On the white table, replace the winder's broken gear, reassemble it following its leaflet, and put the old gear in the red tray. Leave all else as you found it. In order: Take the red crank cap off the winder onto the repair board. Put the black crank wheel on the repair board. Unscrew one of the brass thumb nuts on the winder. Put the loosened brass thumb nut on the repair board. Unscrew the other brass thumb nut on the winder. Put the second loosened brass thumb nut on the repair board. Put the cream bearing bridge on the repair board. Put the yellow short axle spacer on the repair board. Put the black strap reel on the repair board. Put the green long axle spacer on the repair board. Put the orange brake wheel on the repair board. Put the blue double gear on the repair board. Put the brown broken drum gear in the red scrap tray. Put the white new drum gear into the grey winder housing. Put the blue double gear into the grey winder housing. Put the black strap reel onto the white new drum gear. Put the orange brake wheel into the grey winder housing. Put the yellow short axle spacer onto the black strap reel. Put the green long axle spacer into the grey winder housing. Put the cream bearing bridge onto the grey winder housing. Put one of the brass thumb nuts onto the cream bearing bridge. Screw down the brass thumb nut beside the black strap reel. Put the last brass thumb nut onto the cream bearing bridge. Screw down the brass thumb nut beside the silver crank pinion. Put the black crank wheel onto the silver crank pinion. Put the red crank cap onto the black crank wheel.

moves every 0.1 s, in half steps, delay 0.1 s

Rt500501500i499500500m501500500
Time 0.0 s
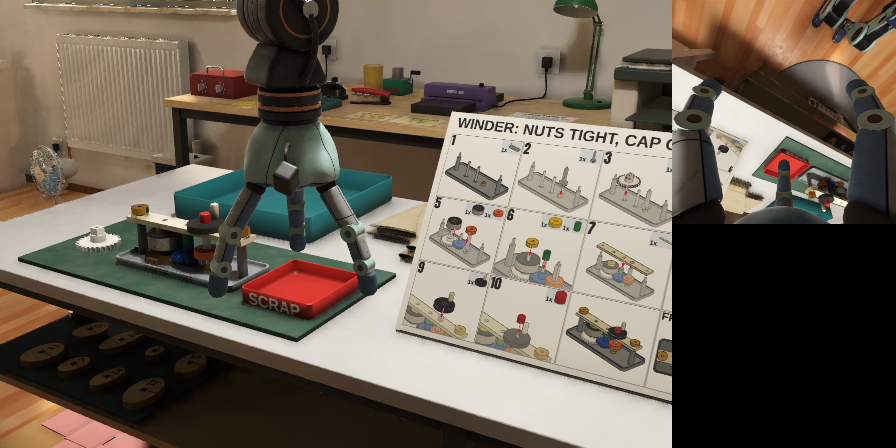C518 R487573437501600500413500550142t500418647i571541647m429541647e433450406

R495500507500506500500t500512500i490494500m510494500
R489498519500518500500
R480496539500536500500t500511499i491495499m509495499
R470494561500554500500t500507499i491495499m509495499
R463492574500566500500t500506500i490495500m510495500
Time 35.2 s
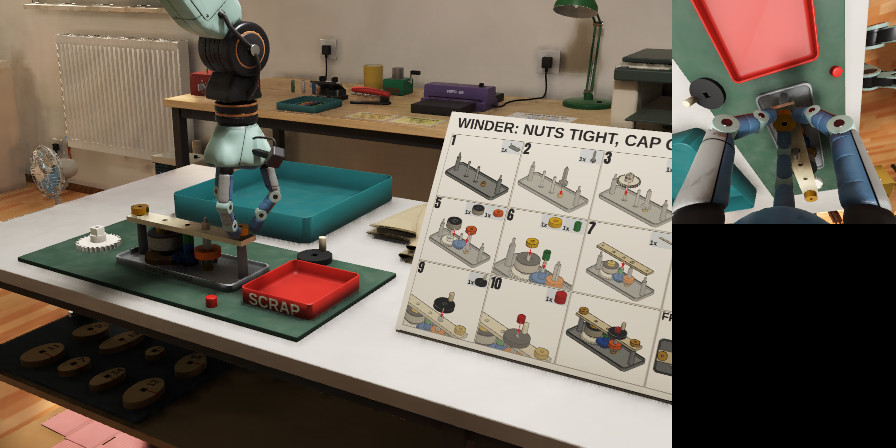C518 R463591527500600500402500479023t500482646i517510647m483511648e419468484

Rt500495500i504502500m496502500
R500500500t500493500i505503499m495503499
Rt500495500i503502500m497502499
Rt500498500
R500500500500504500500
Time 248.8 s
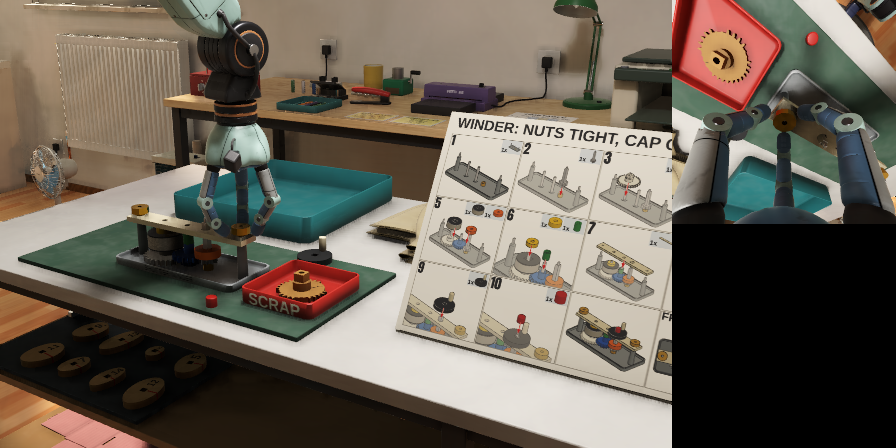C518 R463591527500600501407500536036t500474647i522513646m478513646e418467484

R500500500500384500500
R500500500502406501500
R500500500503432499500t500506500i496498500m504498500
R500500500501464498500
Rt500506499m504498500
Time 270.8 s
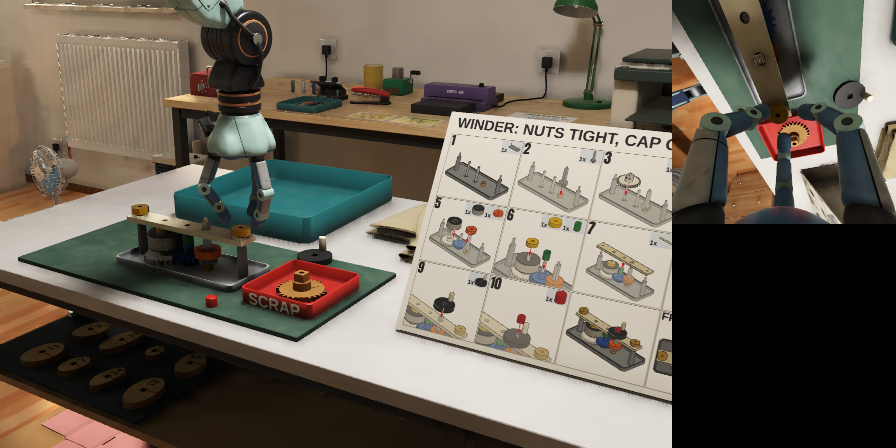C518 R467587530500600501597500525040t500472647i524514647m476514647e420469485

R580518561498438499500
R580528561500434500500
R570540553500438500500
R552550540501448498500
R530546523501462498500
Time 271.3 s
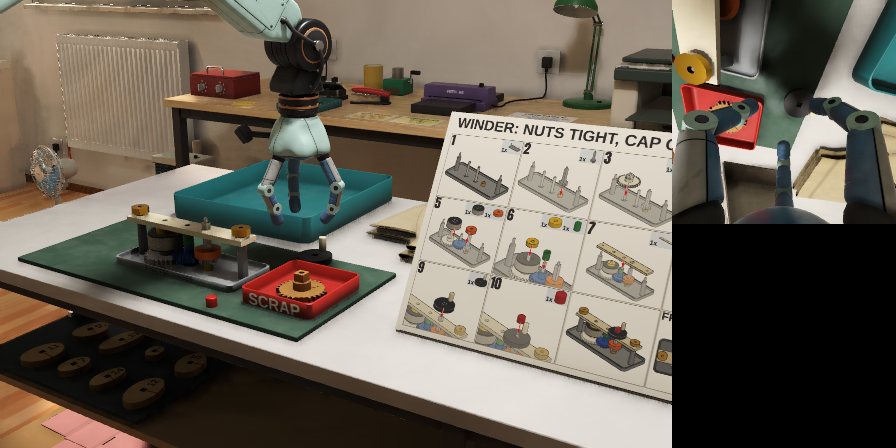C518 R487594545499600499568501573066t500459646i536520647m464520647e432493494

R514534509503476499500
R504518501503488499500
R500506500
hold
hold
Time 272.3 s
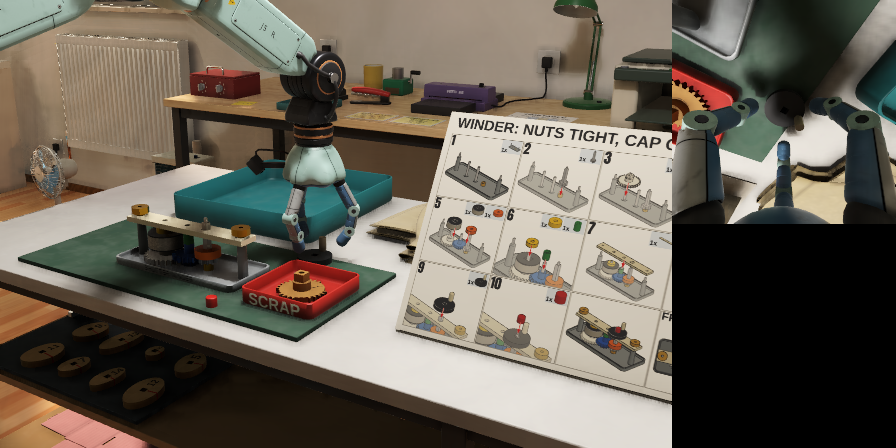C518 R489605548500600500556500583066t500459646i536520647m464520647e434500496

R500520500
R500510500
hold
hold
Rt500505500i495498500m505498500
hold
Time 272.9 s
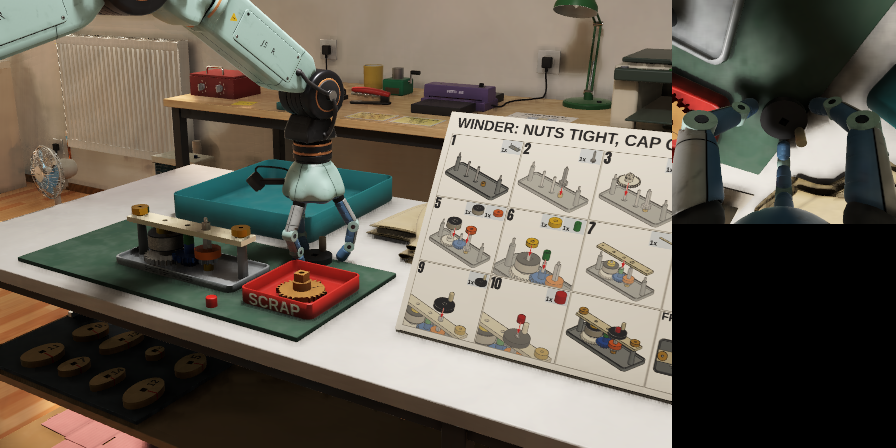C518 R489610548501600500556500583066t500459646i536520647m464520647e434503497

Rt500505500i495498500m505497500
Rt500505500i495497500m505497500
Rt500505500i496497500m505497500
Rt500500501i499499500m505497500
Rt500503499i496497498m505497498
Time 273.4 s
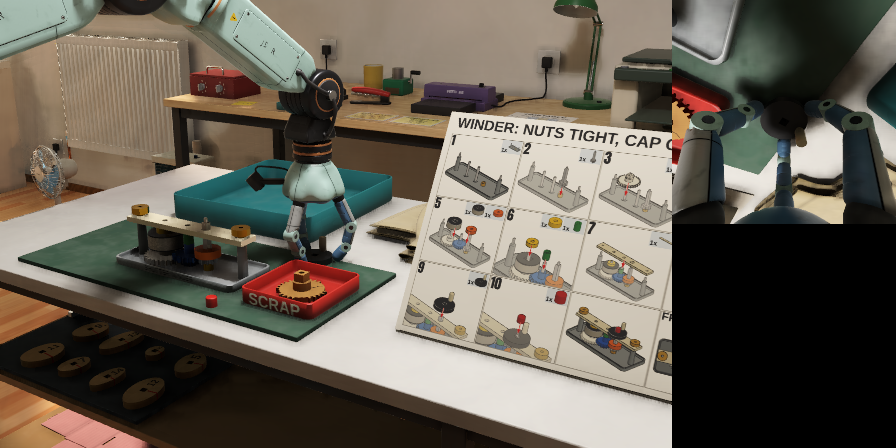C518 R489610548501600500556500583053t500465647i530518647m470517647e434503497

Rt500508497i489494496m511494496
Rt500513496i484491494m515491494
Rt500513496i484491494m515491494
hold
Ri485491495
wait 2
R498488499
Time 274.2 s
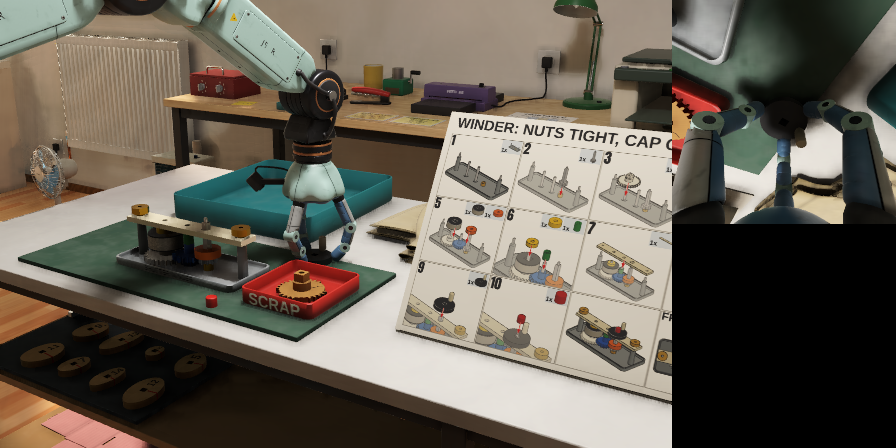C518 R489610548501600500556500583051t500466646i529517646m471516646e434503497

R494474498
R479458494
R459448490
R440446483
R423450477
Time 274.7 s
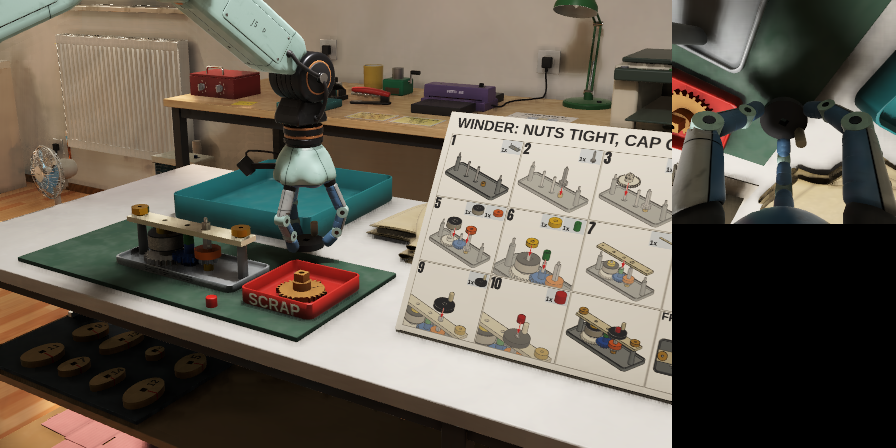C518 R485602547501600500556499583051t500466646i529517646m471516646e431494495

R415454476
R413458475499498502500
R415462476
R417466477
R431474480
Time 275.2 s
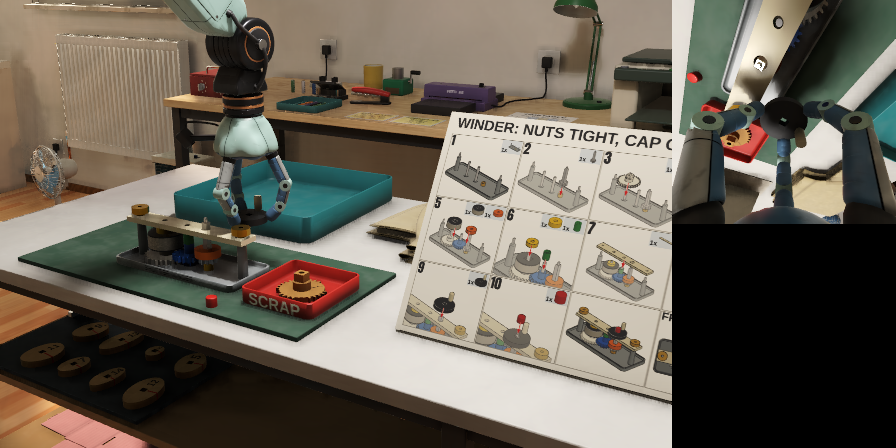C518 R460589540501600501555499583051t500466646i529517646m471516646e415469489

R444482484
R464494489
R477500494
hold
R498502499
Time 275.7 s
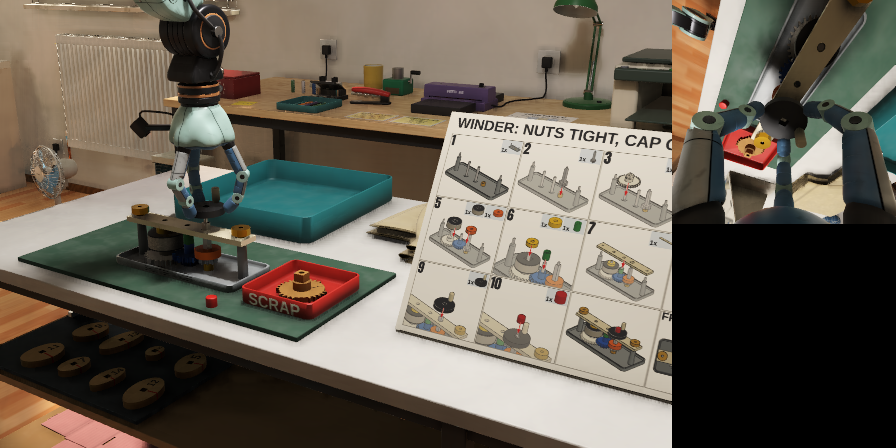C518 R449586537501600500555499583051t500466646i529517646m471516646e410464486

hold
R500500500
R500500500
R502504501
R502508501497500501500
R502512501
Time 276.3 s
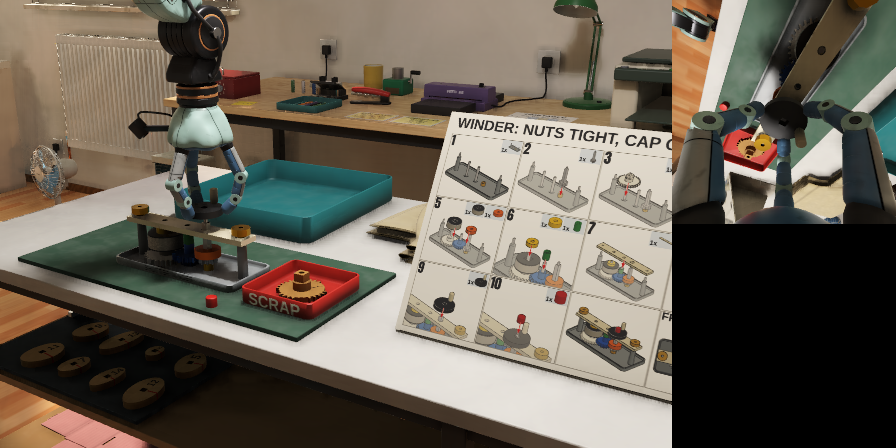C518 R449587537500600500555500583051t500466646i529517646m471516646e410464487

R500512500
R500510500i486490495
R500510500
R500512500
R500512500
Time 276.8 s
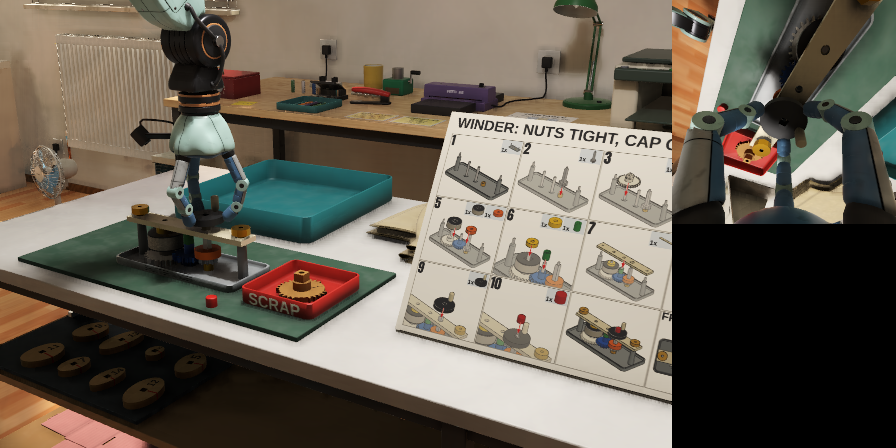C518 R449590537500600499555501583050t500466646i529516646m472516646e412466488

R500510500
R500510500
R500510500
hold
R500500500
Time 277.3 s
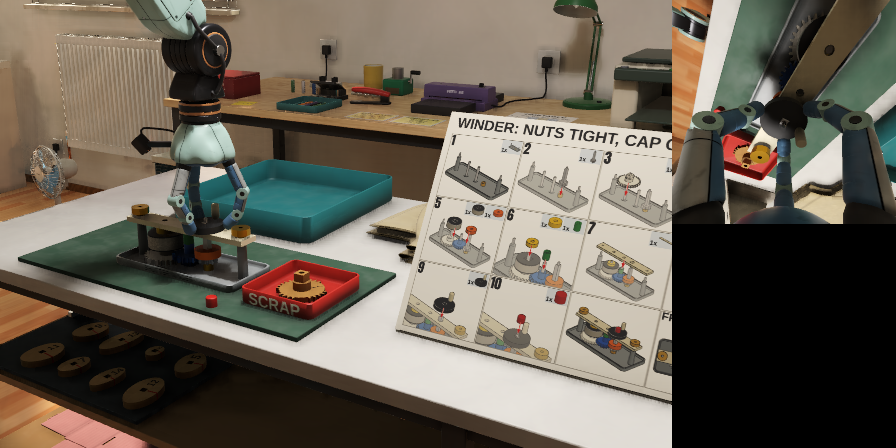C518 R449592537500600499555501583050t500466646i529516646m472516646e412468489

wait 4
R500500500
Rt500509497i489494497m510494497
Rt500503499i497498499m503498499
Rt500499500i501501500m499501500
Rt500497500i503502500m497502500
Rt500495500i504502500m495503500
Rt500494500i506503500m494504500
Rt500496500i506504500
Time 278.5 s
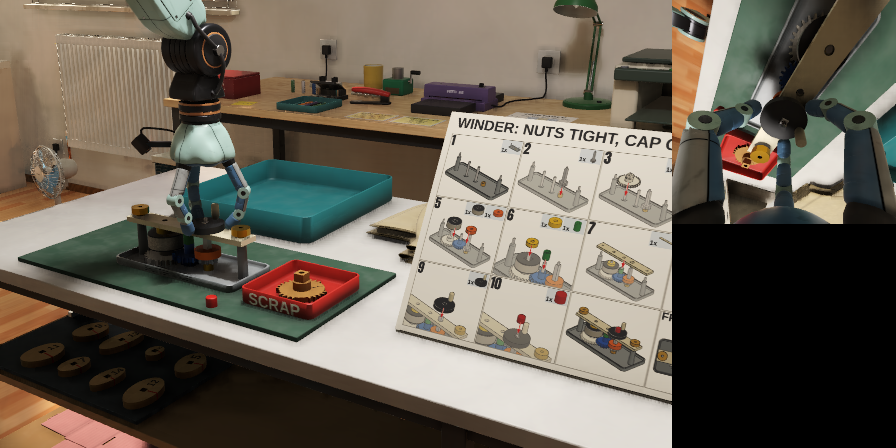C518 R449592537500600499555501583061t500461646i533519646m467519646e412468489

Rm496502500
R500498500m499501500
R500484500i499500500
R500472494t500507500i494497500m506497500
R504468478t500512500i490494500m510494500
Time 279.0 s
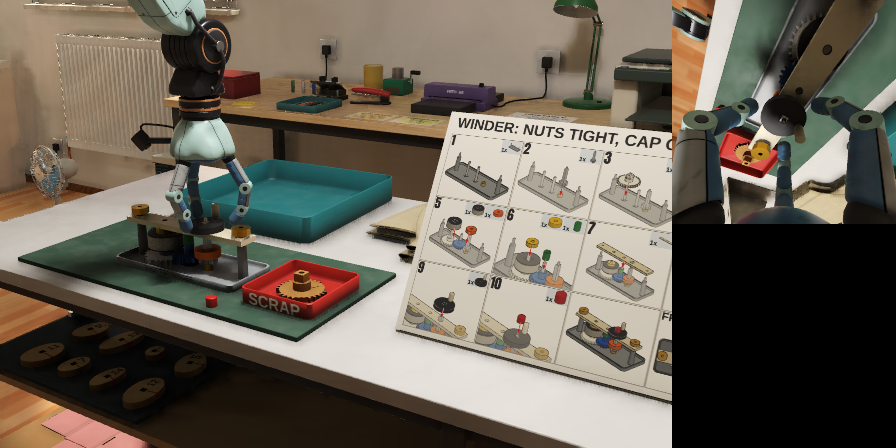C518 R449589536500600499555501583065t500460646i536521646m465521646e411466488

R507472456500504500500t500512500i490494500m510494500
R512490426500506500500t500512500i490494500m510494500
R515508405500506500500t500505500i490494500m509494500
R516528402500506500500t500505500i492495500m504497500
R514544407500506500500t500504500i496498500m504497500
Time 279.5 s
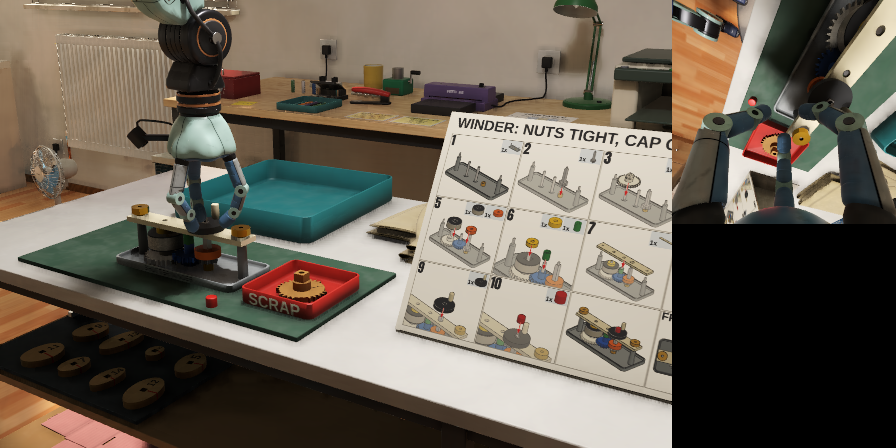C518 R452588519500600500558500581035t500475647i522513646m478513647e411460480

R512556432500506500500t500502499m502499499
R507560456500506500500t500505498i494497497m507496497
R503548480t500502499i497498499m503499499
R501532492t500505499i493496498m506497498
Rt500508497i491494496m509495496
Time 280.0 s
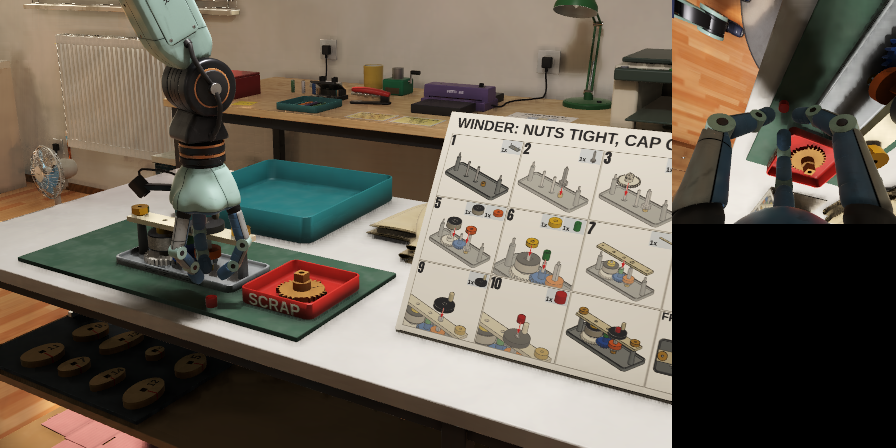C518 R454602505500600500562500579021t500481645i516509645m484509645e419464479

R498504499t500497501i502501501m498501501
Rt500495502i506503503m495503503
hold
R502502501
R502510501
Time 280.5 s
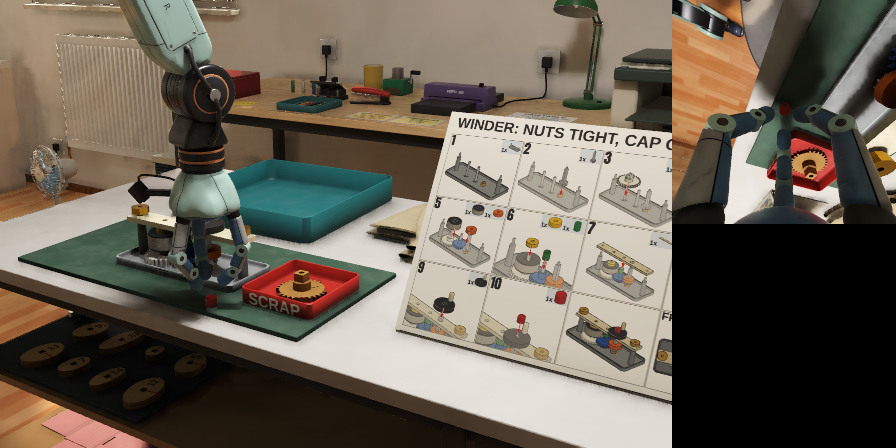C518 R454602505500600500562500579026t500479646i518510646m482510646e419464479

R499518502
R499528502
R500532500
R500526500
R500516500
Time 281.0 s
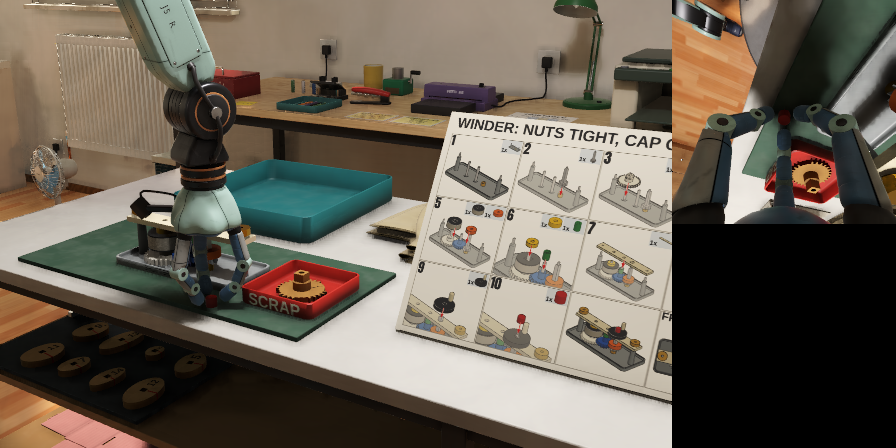C518 R454609505500600500562500579027t500478646i519510647m482511647e422468481

hold
hold
Rt500505500i495498500m504497500
hold
Ri495497500m504497500
Rt500505500i495497500m505498500
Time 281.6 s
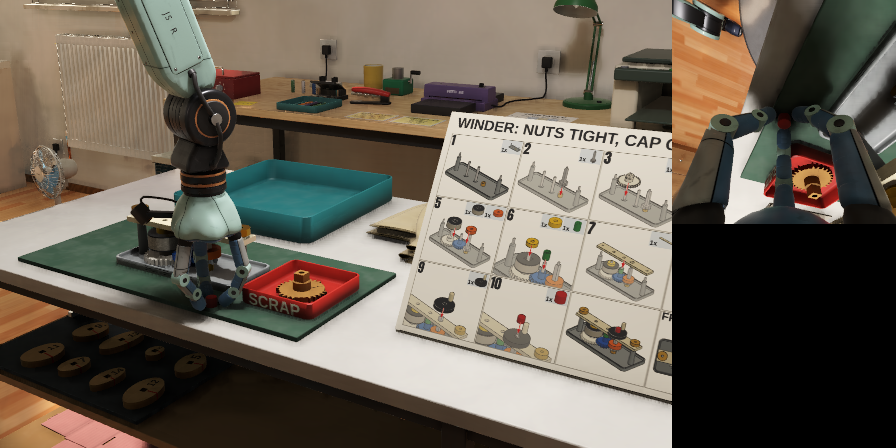C518 R454610505500600500562500579019t500482646i515509647m485508647e423470482

Ri495497500m505498500
Rt500504500i495497500m505498500
Rt500501499i497498498m502499498
Rt500509495i488493492m512493492
Rt500516491i479488485m521488486
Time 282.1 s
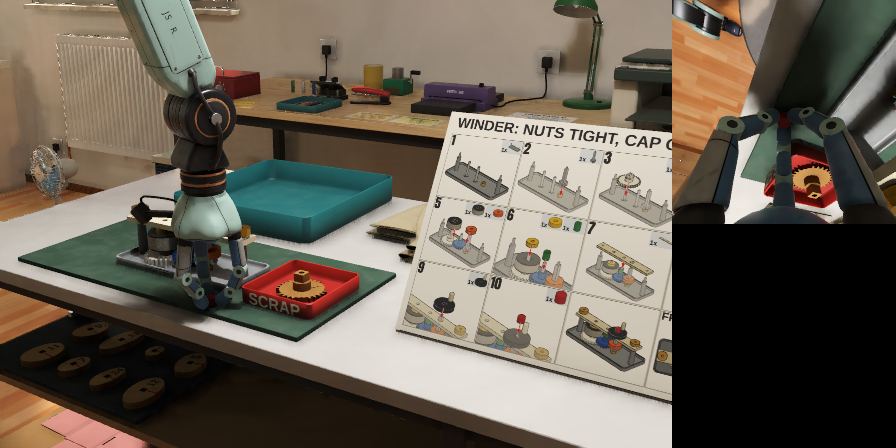C518 R454610505500600500562500579012t500485647i512507647m488507647e423470482

Rt500520489i475486481m525486482
Ri476487483
Rt500518490i476487483
hold
hold
R500488500
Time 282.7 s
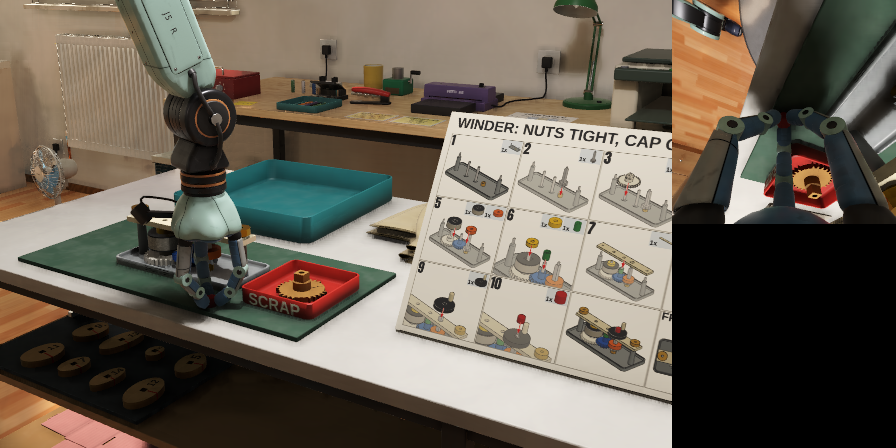C518 R454610505500600500562500579009t500487646i511506646m489507646e423470482

R499474504
R497454520
R492440540500498500500
R489436562500496500500
R488438576500494500500
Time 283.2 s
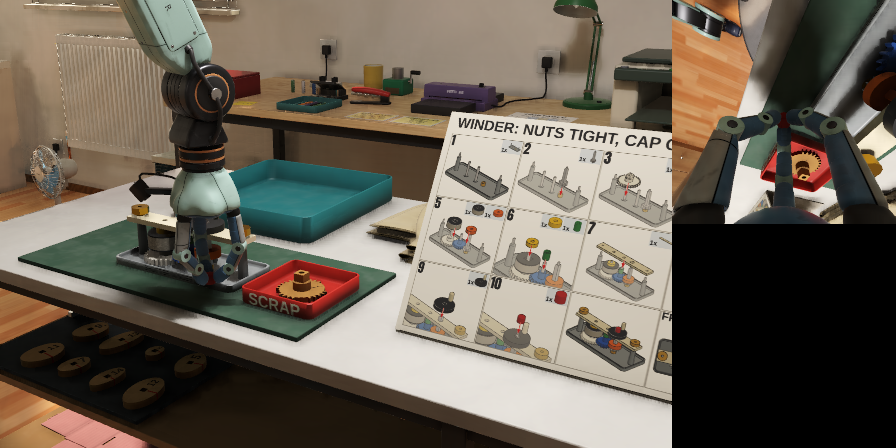C518 R453601510500600500561500579009t500487646i511506646m489507646e418464480

R487444583500494500500
R486450580500494500500
R488460570
R490470558500498500500
R494484540502498501500
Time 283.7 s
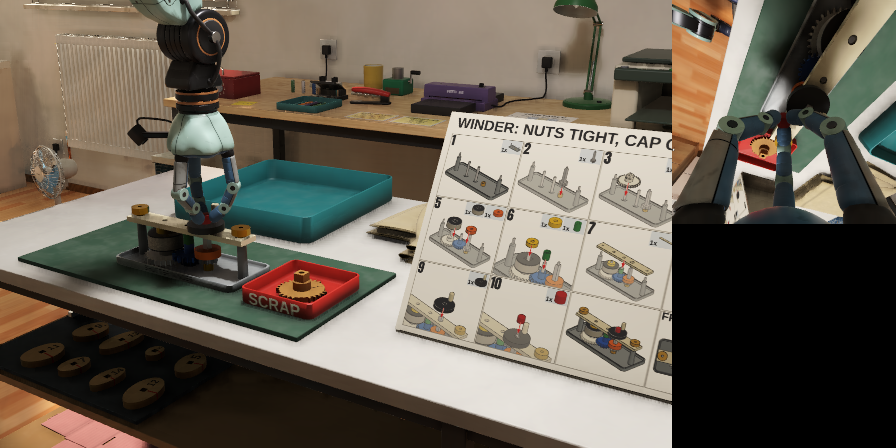C518 R450585532501600500557500582009t500487646i511506646m489507646e410462484

R496496524502498501500
R499502510
R501502504i476488483m523485483
hold
hold
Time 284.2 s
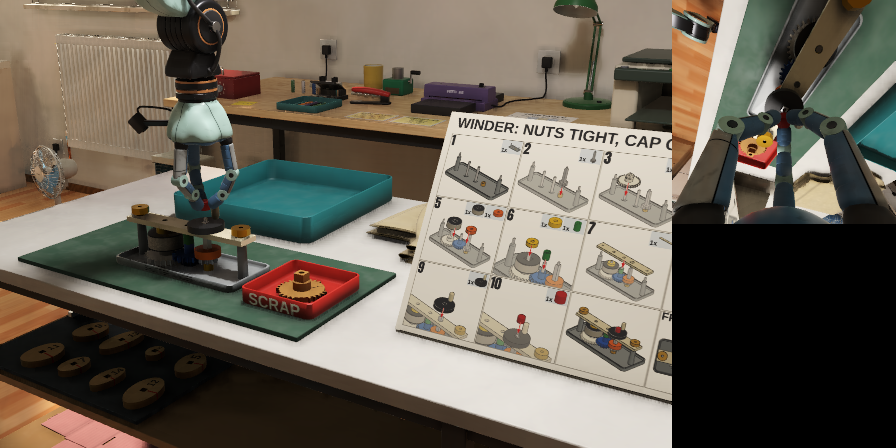C518 R449584537501600500557499582009t500487646i511506646m489506646e410463486

hold
R500504500
R499510502
R499512502500498500500
R501512503
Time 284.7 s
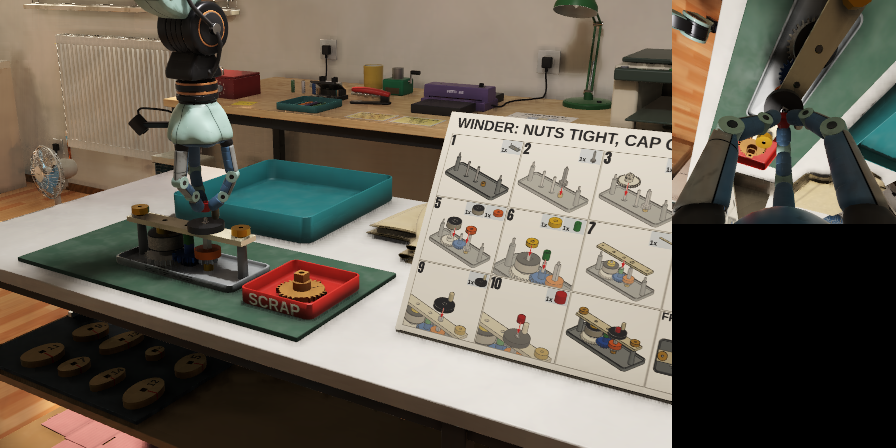C518 R449585537501600501557499582009t500487646i510506646m489506646e410463486

R500512500
R500512500
R500510500
R500510500
R500512500
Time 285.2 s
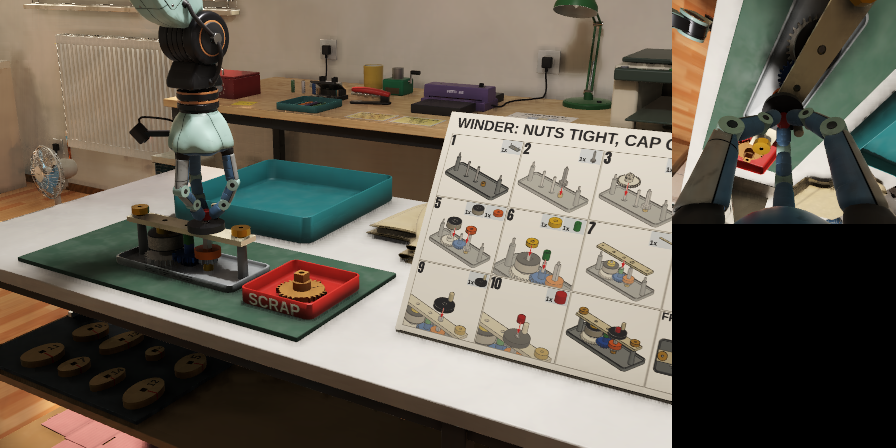C518 R449589537501600501556499583009t500487646i510506646m489506646e411465488

R500512500
R500510500
R500510500
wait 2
R500504500t500517490i478489486m523487485
R500500500t500512494i484492491m516491490
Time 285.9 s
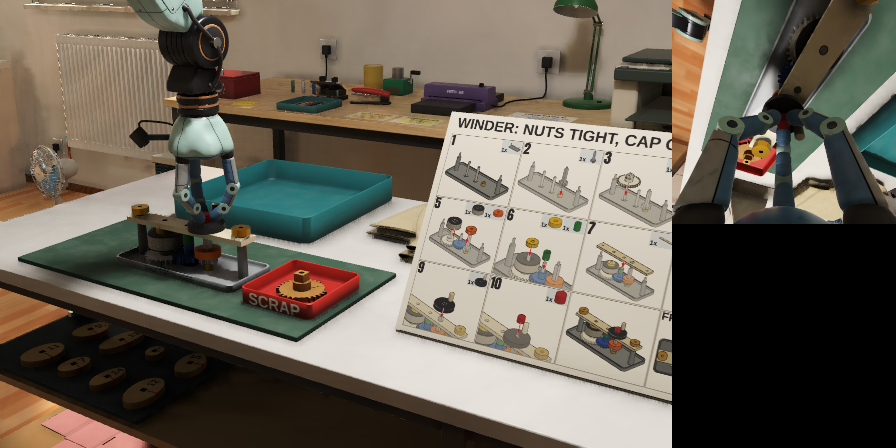C518 R449590537501600501556499583009t500487646i510506646m488506646e411466488

Rt500504498i494497497m506497497
Rt500499500i501500500m499500500
Rt500497500i502501500m497501500
Rt500495500i504502500m496502500
Rt500493500i507504500m494504500
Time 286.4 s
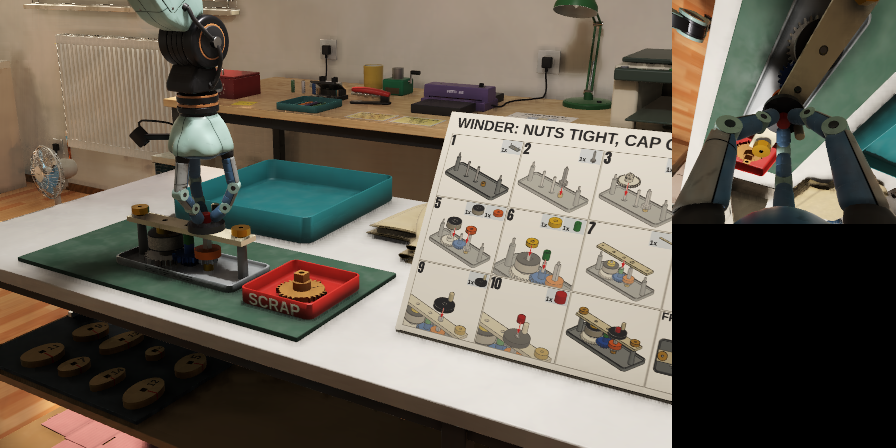C518 R449590537501600501556499583014t500485646i512507646m486507646e411466488

hold
Rm497502500
R500498500
R500488500
R500474500
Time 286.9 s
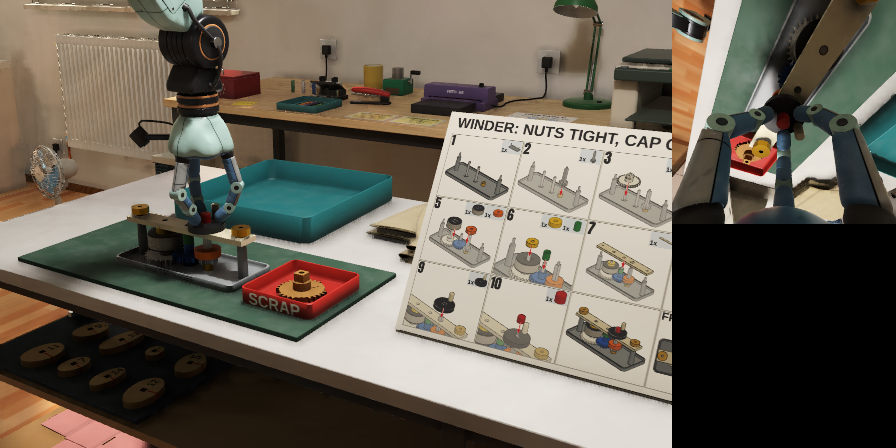C518 R449589537501600501556499583027t500478646i519511647m481511646e411466488

R493454495
R483440490t500493500i506504500m494504500
R467434484t500481500i516509500m484510500
R459438479497500501500t500480500i517510500m482510500
R461450478t500486500
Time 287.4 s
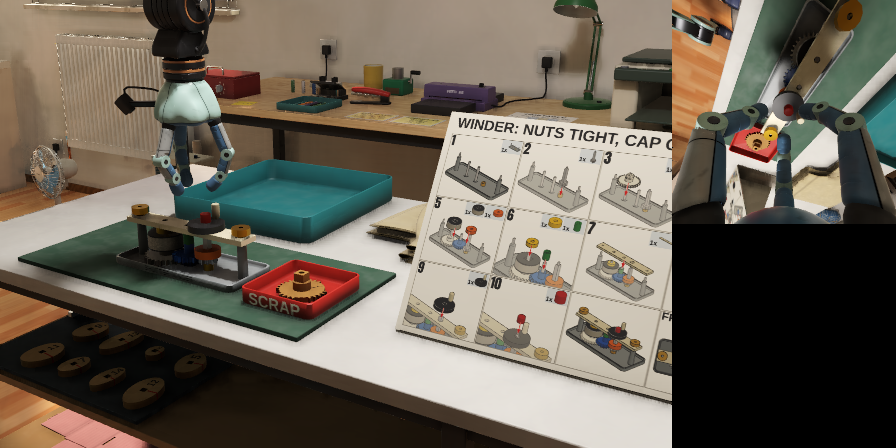C518 R443574534501600500556499583056t500463646i531518647m469518647e403455479

R470464483
R479476488
R487484493
R494494498
R498498499
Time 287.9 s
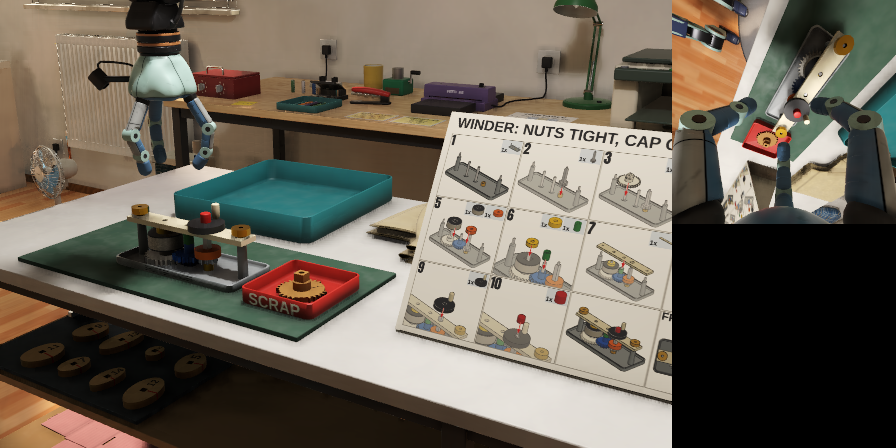C518 R438567531500600500556500583070t500457646i537521647m462521646e399451475

hold
hold
hold
hold
hold
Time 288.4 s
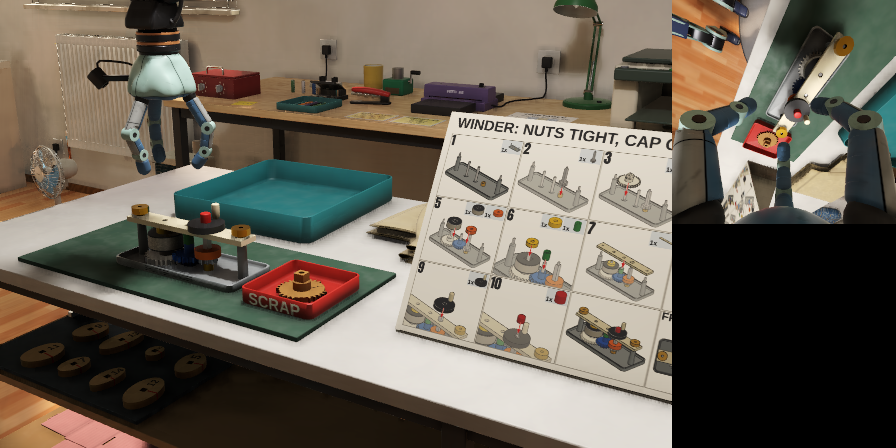C518 R438567531500600500556500583070t500457646i537521647m462521646e399451475

hold
hold
